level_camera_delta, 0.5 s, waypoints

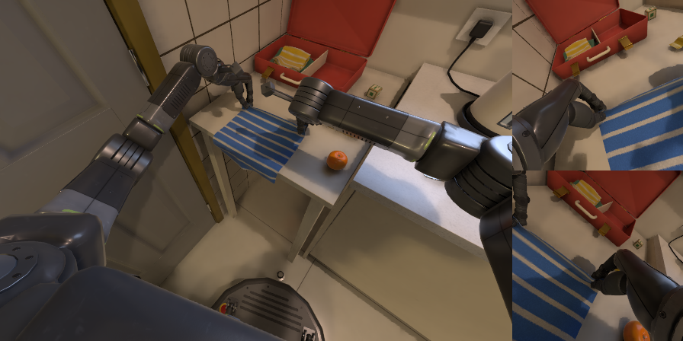R 123 448 464, -6 99 10, 46 -6 88, 0, tips 14 41 126, 23 49 125, 7 50 125, -10 43 56, -22 41 51. L -40 449 590, 20 98 -7, -55 6 -83, 0, tips 15 -36 125, 25 -49 125, 8 -49 126, -10 -43 56, -22 -42 51. Base. Head 19 50. Camera 1319, -2 82 57, 100 3 0

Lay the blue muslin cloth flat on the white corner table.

R523501530499500501501t502521492i497490496m499491495r500500500l501499501 L522501530498499501500t502478492i497509497m497511494r500500500l501501501 B500500500 E500499
